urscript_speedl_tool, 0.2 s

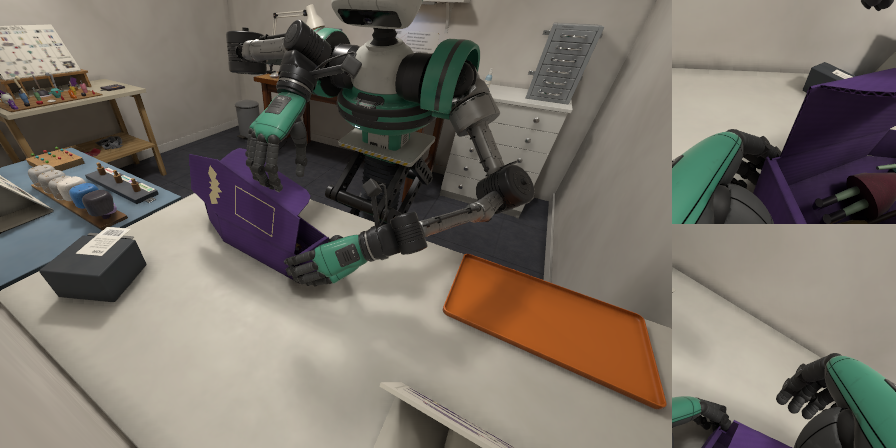R -80 256 489, 8 100 -5, -58 1 -82, 47, tips 15 16 124, 21 78 125, 4 77 125, -12 79 122, -28 81 110. L -49 439 486, -55 59 60, 74 0 68, 90, tips 15 12 122, 21 -93 126, 4 -92 126, -13 -90 122, -28 -87 110. Base. Camera 1272, 2 59 81, 100 -3 0

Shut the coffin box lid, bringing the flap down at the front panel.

speedl(in_tool([-0.012, 0.021, 0.081, 0.00, 0.00, 0.00]), a=5) # right
rq_move(130) # right
set_thumb([0.000, 0.000, 0.000]) # right
set_index([0.000, 0.000, 0.000]) # right
set_middle([0.000, 0.000, 0.000]) # right
set_ring([0.000, 0.000, 0.000]) # right
set_little([0.000, 0.000, 0.000]) # right
speedl(in_tool([0.000, 0.000, 0.000, 0.00, 0.00, 0.00]), a=5) # left
rq_move(55) # left
set_thumb([0.000, 0.000, 0.000]) # left
set_index([0.000, 0.000, 0.000]) # left
set_middle([0.000, 0.000, 0.000]) # left
set_ring([0.000, 0.000, 0.000]) # left
set_little([0.000, 0.000, 0.000]) # left
set_base([0.000, 0.000, 0.00])
